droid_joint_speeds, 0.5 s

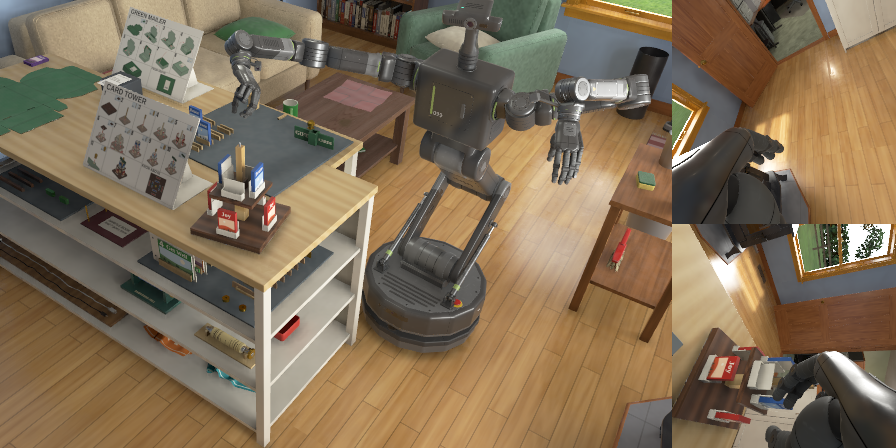R joints 107 56 -82 43 130 -79 -111, 626 -461 279, 63 3 -78, 4 100 7, 25, tips 15 27 124, 24 67 125, 6 67 125, -10 41 66, -21 39 60. L joints 61 124 -25 135 98 -78 56, 277 428 293, 0 0 -100, -86 -51 0, 96, tips 15 12 123, 21 -106 124, 4 -106 125, -13 -107 122, -28 -104 102. Torso joints 232. Base. Camera 1877 783 1183, -66 -45 -60, -60 80 7

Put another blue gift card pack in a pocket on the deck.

[-0.06, 0.14, 0.01, 0.09, -0.04, 0.08, 0.05, 0.74, 0.000, 0.000, 0.000, 0.000, 0.000, 0.000, 0.000, 0.000, 0.000, 0.000, 0.000, 0.000, 0.000, 0.000, 0.000, 0.00, 0.00, 0.00, 0.00, 0.00, 0.00, 0.00, 0.00, 0.000, 0.000, 0.000, 0.000, 0.000, 0.000, 0.000, 0.000, 0.000, 0.000, 0.000, 0.000, 0.000, 0.000, 0.000, 0.000, 0.000, 0.000, 0.000]
